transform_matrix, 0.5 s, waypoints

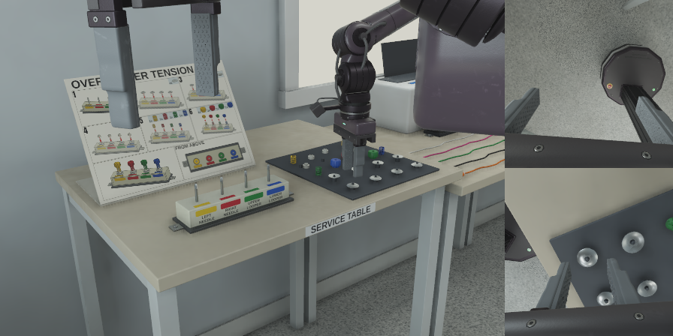R 313 -325 907, 0 0 -100, 68 -73 0, 41. L 286 393 1221, 0 0 -100, 0 -100 0, 110. Base. Camera 37 742 1308, 42 -84 -34, -90 -43 -3
right matrix: 0.731 0.682 -0.004 0.313 0.682 -0.731 -0.004 -0.325 -0.005 0.000 -1.000 0.907; gripper: 0.041
left matrix: 1.000 -0.001 -0.002 0.286 -0.001 -1.000 -0.001 0.393 -0.002 0.001 -1.000 1.221; gripper: 0.110
base: 0.000 0.000 0.000

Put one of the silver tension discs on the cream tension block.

right matrix: 0.737 0.676 0.004 0.310 0.676 -0.737 -0.003 -0.324 0.001 0.005 -1.000 0.874
left matrix: 1.000 0.000 -0.001 0.286 0.000 -1.000 -0.001 0.393 -0.001 0.001 -1.000 1.221
